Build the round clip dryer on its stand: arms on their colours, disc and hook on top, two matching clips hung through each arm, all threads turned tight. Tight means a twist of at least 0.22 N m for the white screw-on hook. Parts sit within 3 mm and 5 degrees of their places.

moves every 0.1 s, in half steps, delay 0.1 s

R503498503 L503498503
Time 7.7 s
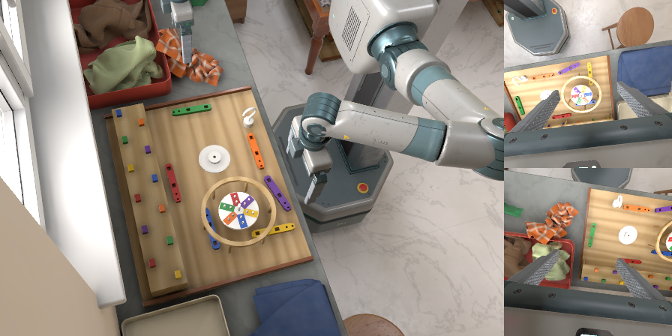C562 R469783494500600500527500404128e481726578 L546777390500600500528500404128e629702371

B501504500
B503513500
B506525501
B509538501
B511548502
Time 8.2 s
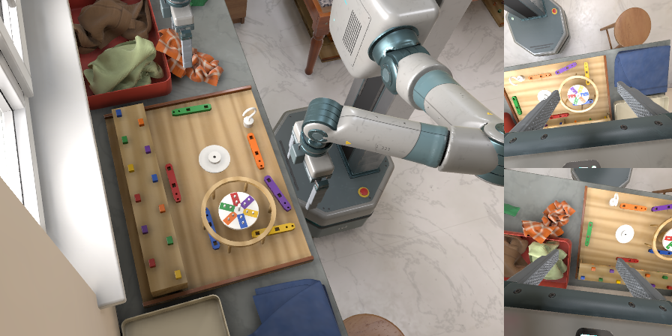C562 R470782485500600500527499404128e481726568 L547777381500600499528499404128e630703361

L501502493 B513556502
R503498497 B514560502
B515561502
B514559502
B513555502
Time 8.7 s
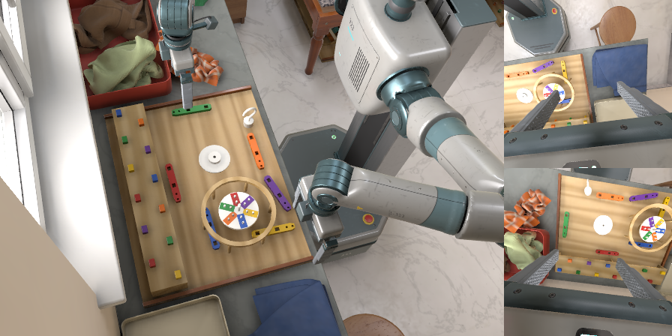C562 R472783447500600500528500404128e482726534 L550778344500600500529500404128e633703329

B511547502
B509538501
B506526501
B503514500
hold
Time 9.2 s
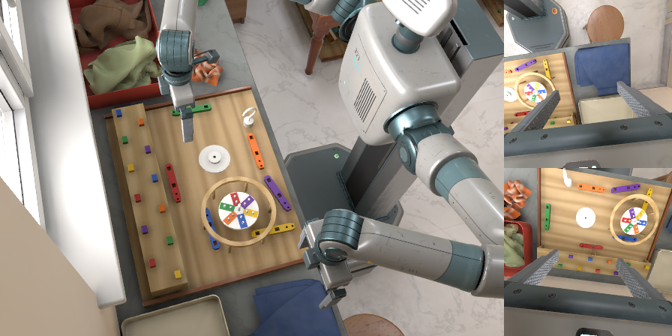C562 R473783431500600501528501404128e483726516 L551778328500600500529500404128e634702311

hold
hold
hold
hold
hold
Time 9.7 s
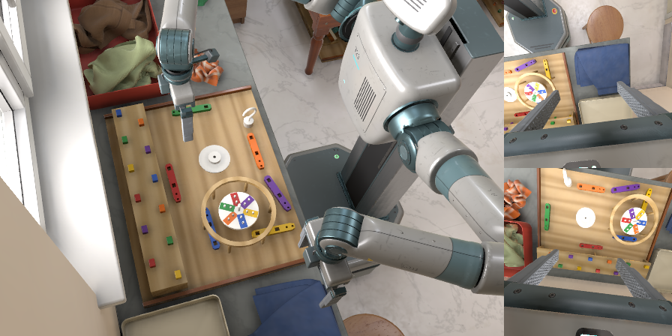C562 R473783432500600500528500404128e483726515 L551777329500600500529500404128e634703311

hold
hold
R504512504501510493500
R510530501502522483500
R517558499504540469500
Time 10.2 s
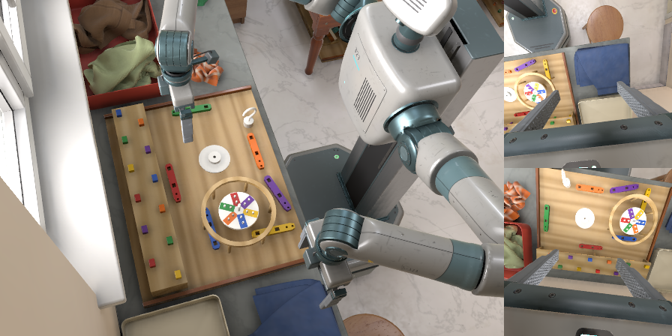C562 R473785432504600501523500403128e482728515 L551777329500600500529500404128e634702311

R521578500505552459460
R523590499502560453460
R523594499498562452460
R522592496492564452460
R522592493486564453460e491602554 L503498503
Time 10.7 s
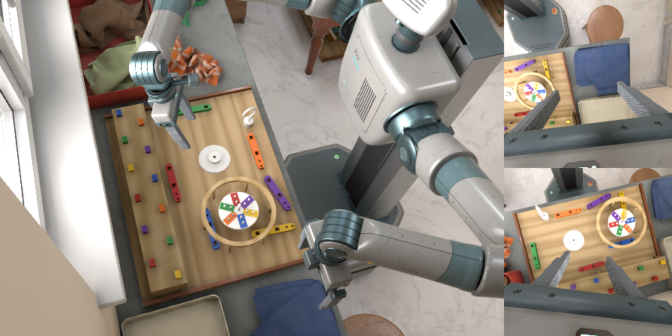C562 R478806430539591489475500403040e479746517 L551777329500600500529500404128e634702311

R521590489482564454460e498604565
R516590488478564456460e505610578
R513588485474562457500e514616586
R511588485470562459500
R508586485466564463500
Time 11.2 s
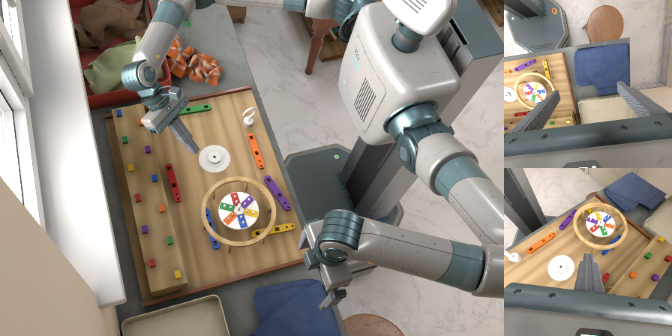C562 R481824427553573456436500423000e480770535 L551778329500600500529500404128e634703311

R505586486463564466500
R502584486459564471500
R501582487458562475500
R500568492462552482500
R498550493470540489500
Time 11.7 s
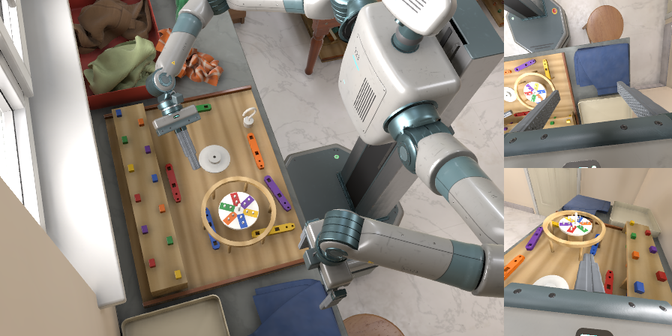C562 R481843424536543417408501460000e493797555 L551777329500600500529500404128e634703311

R498528496483524495500
hold
hold
hold
hold
hold
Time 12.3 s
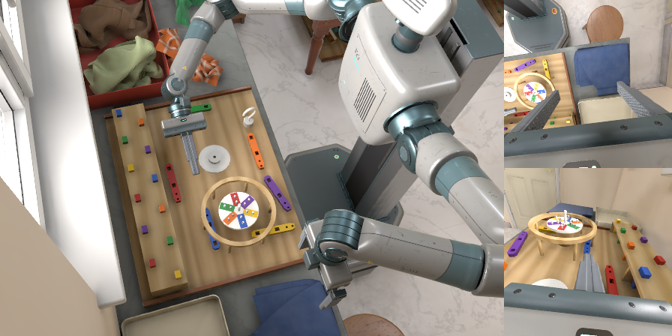C562 R481846423528536411405500470000e498804558 L551777329500600500529500404128e634703311

hold
R503496503
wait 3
R510506477
R517518451
R527528422e485522433
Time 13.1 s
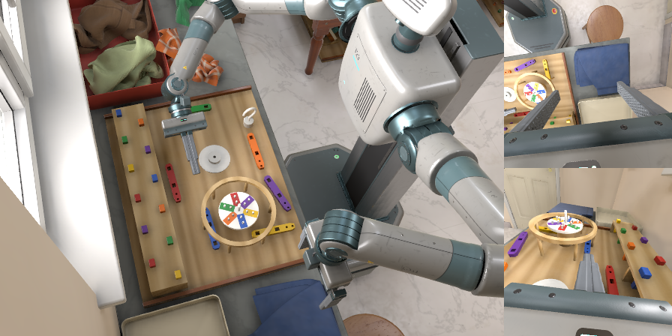C562 R482847421528536411405500470000e497805556 L551777329500600500529500404128e634703311

R531536409e485526421
R533536403e487528413
R531538409e492528417
R521532435499500501500e498526436
R513528468e504522463
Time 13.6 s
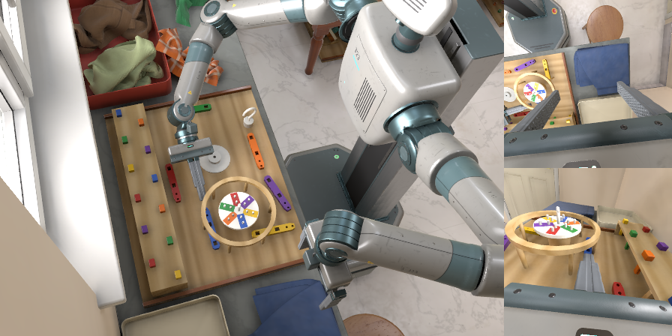C562 R488855401528536411405500470000e495811539 L551777328500600500529500404128e634703311

R502518504e505514494
R494506530500496500500
R492500547500494500500
R491500554500494500500
R491500554500494500500
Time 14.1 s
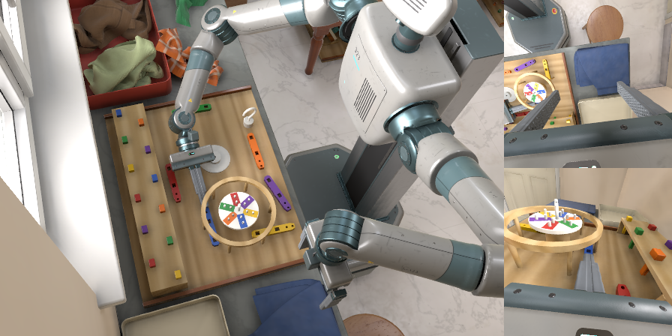C562 R488858404530536412405500467000e497812542 L551777329500600500529500404128e634703311

R490500556500492500500
R490500556501492501500
R490500556501492501500
R491502554501494501500
R493500550500494500500
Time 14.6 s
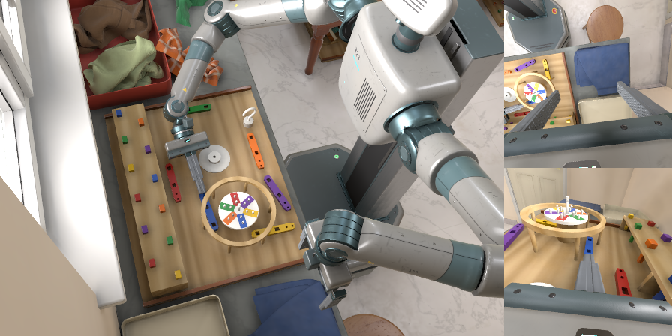C562 R486858416535536413407500462000e499812548 L551777329500600500529500404128e634703311

R495492536
R498486520503496500500
R502480504514498505500
R504482498529498513500
R505486494548500522500e439392478
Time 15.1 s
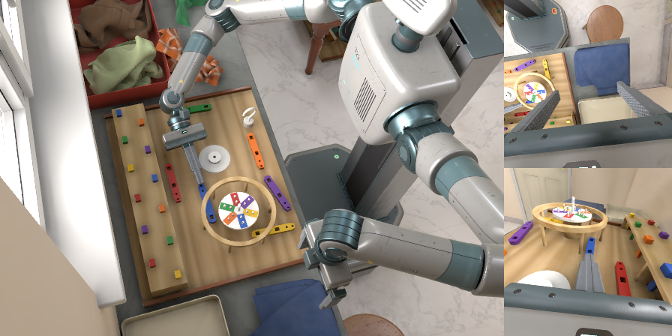C562 R485855420536543417408500460000e496806551 L551777329500600500529500404128e634703311

R505492494562500527500e435386452
R504496493574500532500e431374418
R503500494581500536500e430360380
R500500494587500538536
R499496499590502541500
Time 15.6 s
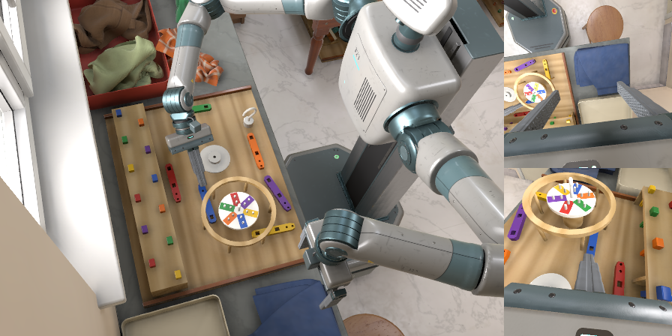C562 R486855418524582447409501459000e481777532 L551777329500600500529500404128e634703311

R496492502586502540500
R497490503570502533500
R499492504549502523500
R502494504527500511500
hold
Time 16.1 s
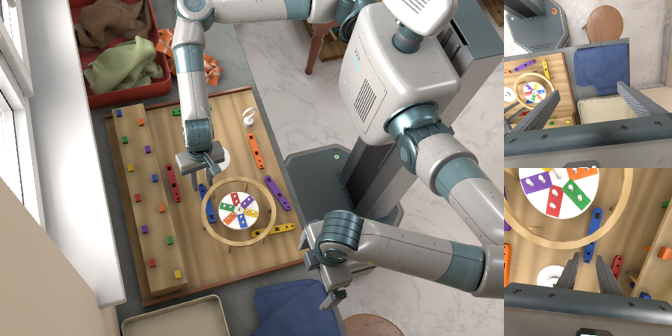C562 R486854418501600497408499461036e480760500 L551778328500600500529500404128e634702311

hold
hold
hold
hold
R504502496500508500496
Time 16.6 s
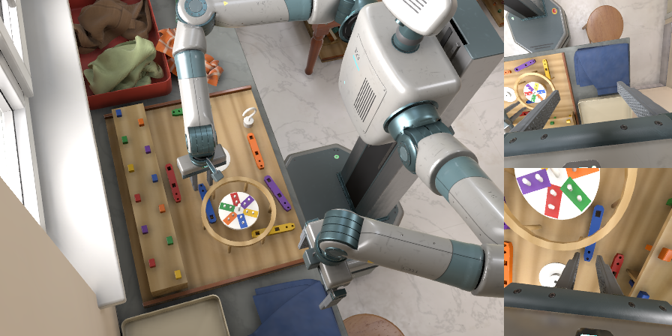C562 R486854418500600500408500460036e480759499 L551777329500600500529500404128e634703311

R505502488500516500500
R504502490
R503500494
hold
hold
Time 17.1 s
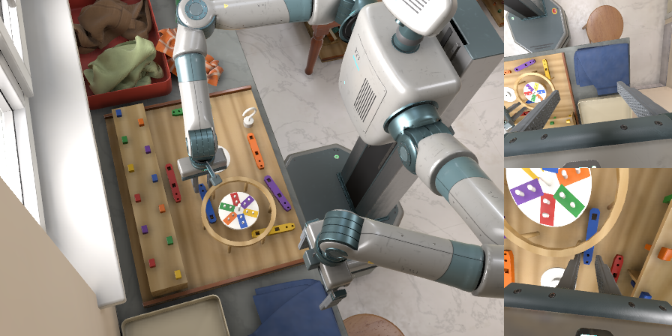C562 R486855416500600500406500467032e480760497 L551777329500600500529500404128e634703311

hold
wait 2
R501514501
R500528503
R502540504
R500538503
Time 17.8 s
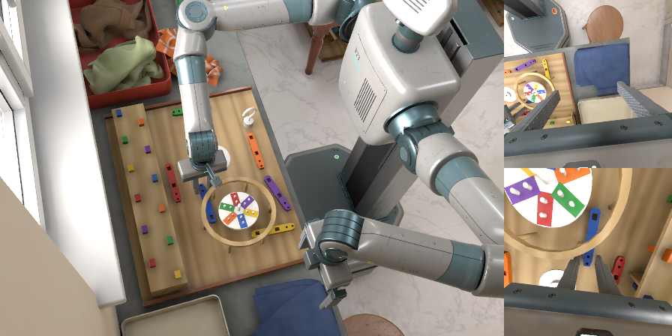C562 R486860417500600500406500467032e480763497 L551777329500600500529500404128e634703311

R501526501
R501514501
hold
hold
hold
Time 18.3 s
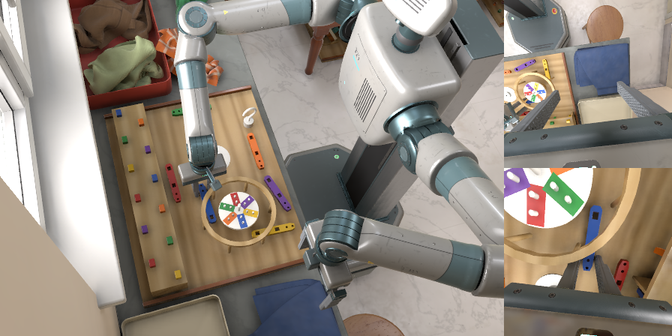C562 R486863416500600500406500467032e481765496 L551777329500600500529500404128e634703311

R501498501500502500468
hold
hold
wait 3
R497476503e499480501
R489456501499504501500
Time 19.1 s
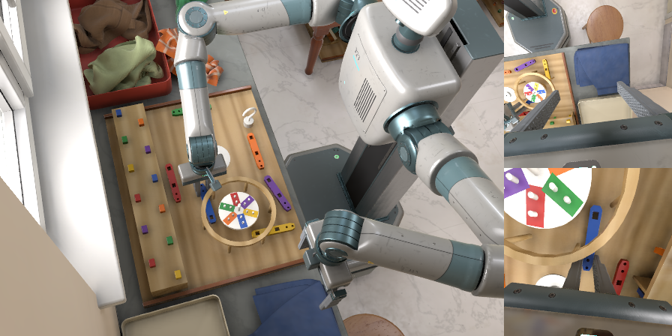C562 R486863416500600500405500467021e481765496 L551777329500600500529500404128e634703311

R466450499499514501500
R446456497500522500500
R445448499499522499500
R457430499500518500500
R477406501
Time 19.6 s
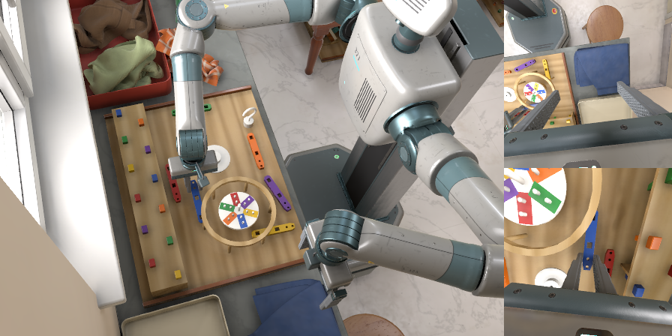C562 R477852416500600500402500479015e480758498 L551777329500600500529500404128e634703311

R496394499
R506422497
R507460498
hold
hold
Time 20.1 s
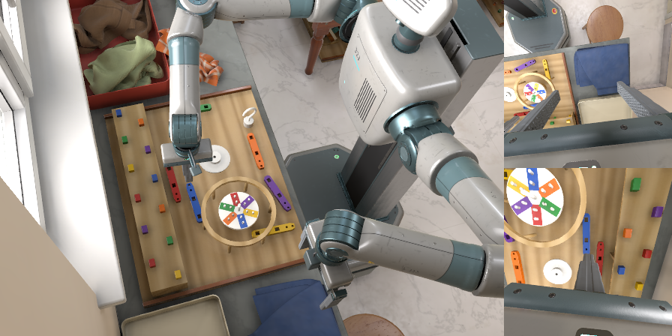C562 R476836415500600500402500481000e480750498 L551777329500600500529500404128e634703311

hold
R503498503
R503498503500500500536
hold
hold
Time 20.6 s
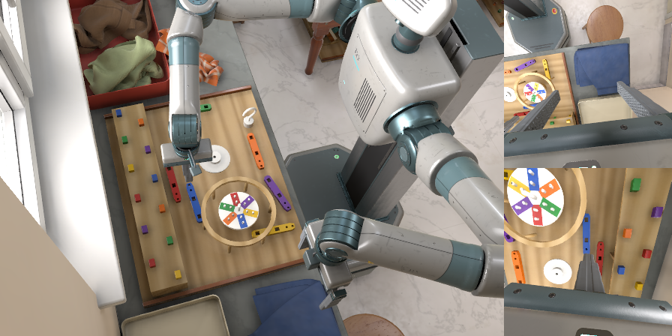C562 R476837415500600500402500481021e480750498 L551777329500600500529500404128e634703311

R501494501500498500500
R503500500500496500500
R507538495500488500500
R511582491500480500500
R512602489500478500500
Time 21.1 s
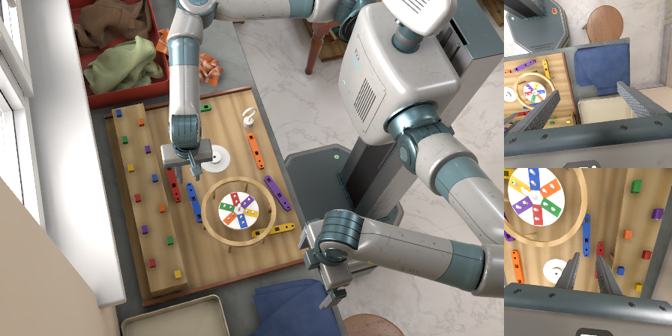C562 R477840414500600500403500477036e480754496 L551777329500600500529500404128e634703311

R511590491499482501500
R507554495499488501500
hold
hold
hold
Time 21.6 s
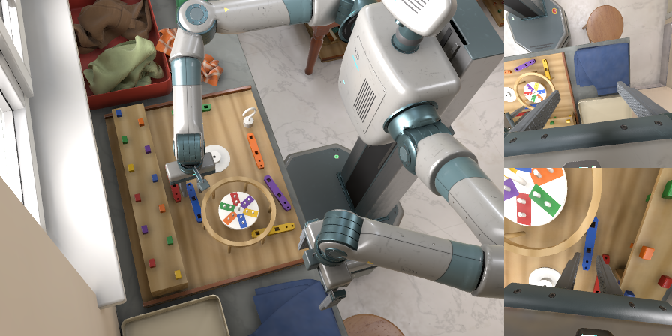C562 R478854413500600500406500467036e481761494 L551777329500600500529500404128e634703311

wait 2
R501500501
R501514501
R501528501
R502538504
R500538503
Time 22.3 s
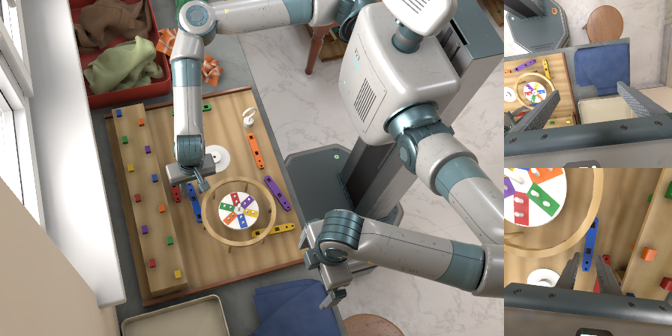C562 R478858412500600500406500467036e481764493 L551777329500600500529500404128e634703311

R500528503
R501514501
hold
hold
R501498501499500499464
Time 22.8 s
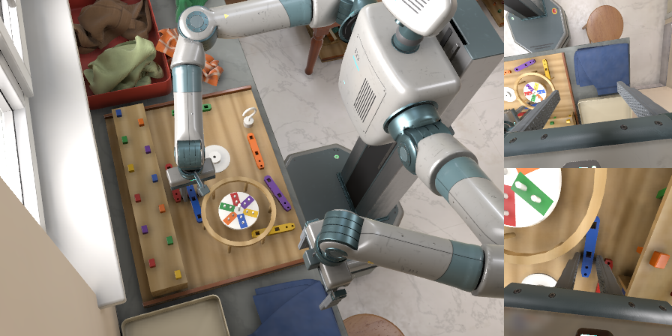C562 R478862413500600500406500467036e481766493 L551777329500600500529500404128e634703311

hold
R500498503
hold
hold
hold
R500478503
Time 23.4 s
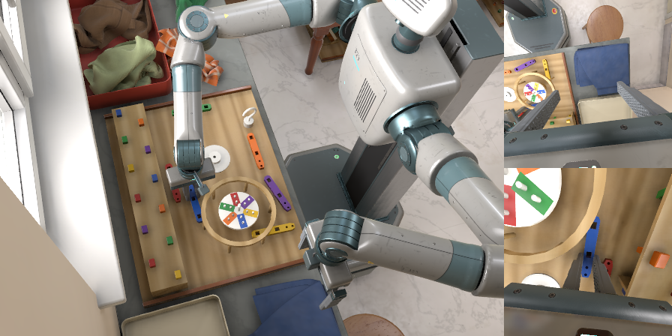C562 R478862413500600500406500467021e481767493 L551777329500600500529500404128e634703311

R496456504
R485446505
R475446507
R476432505
R486412504
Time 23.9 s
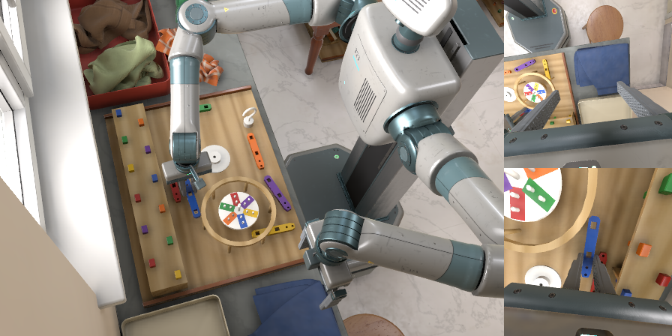C562 R475852413501600499406500467021e480761495 L551777329500600500529500404128e634703311

R500410500
R515424492e502454491
R544446470501502501500e509462463
R572456444500504500500
R600462426500504500500
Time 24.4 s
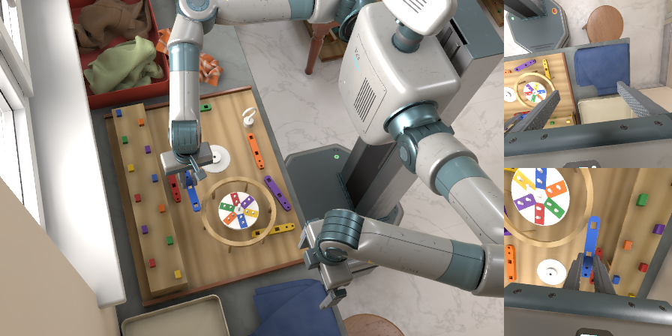C562 R480837409500600500405500468021e481751492 L551777329500600500529500404128e634703311

R609462418500504500500
R615462415500504500500
R615464415500504500500
R611464417499504499500
R602472423499504499500
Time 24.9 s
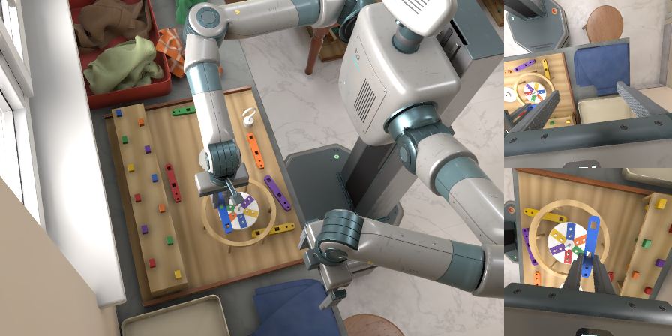C562 R506828388500600500404500471021e489746472 L551777328500600500529500404128e634703311

R582498439499504499500
R562524456
R536548476
R517554491
R504540498
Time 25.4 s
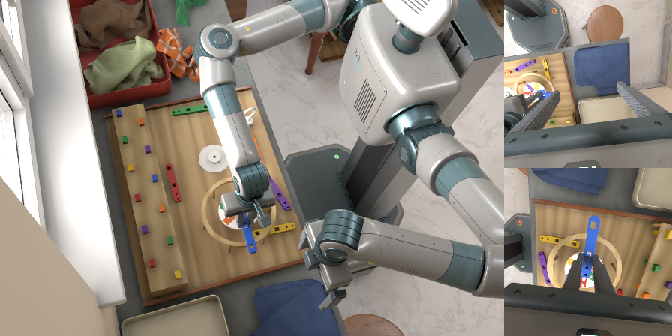C562 R516834380500600500404500473021e494750461 L551777329500600500529500404128e634702311

R503520503
hold
R503498503
hold
R500500503
R502510504
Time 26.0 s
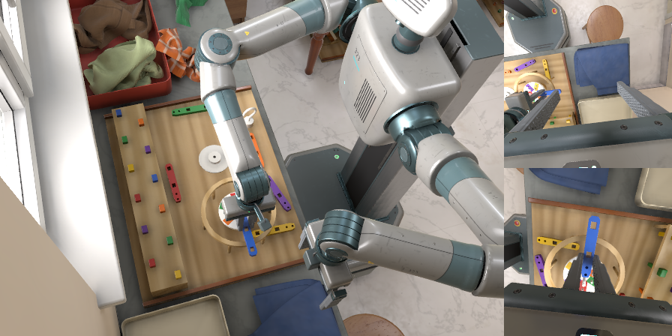C562 R517837380500600500404500472021e494751460 L551777329500600500529500404128e634703311

R502522504
R502528504
R503526503
R503516503
R501506501
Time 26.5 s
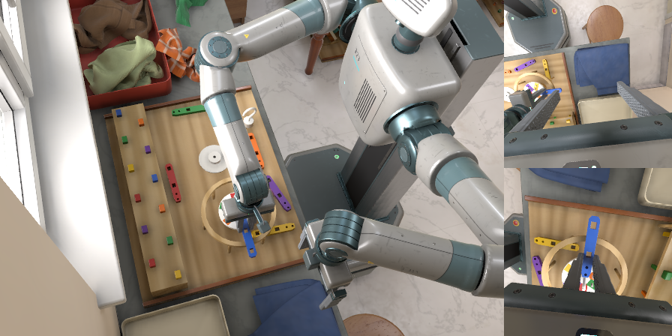C562 R517842380501600500404500473021e494755460 L551777329500600500529500404128e634702311

hold
hold
hold
R502498504500500500511
hold
hold
